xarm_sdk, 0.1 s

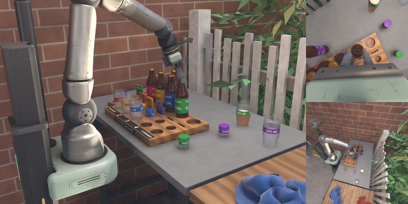R 501 49 195, 31 -13 -94, -38 -93 0, 35. Base. Camera -235 -1000 522, 47 83 -32, 86 -50 -3
arm.set_servo_cartesian([500.8, 48.8, 195.3, -180.0, -19.8, -22.3])
arm.set_gripper_position(268)
base.move(0.0, 0.0, 0.0)

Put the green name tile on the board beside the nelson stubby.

arm.set_servo_cartesian([501.1, 50.8, 214.3, -180.0, -19.8, -22.3])
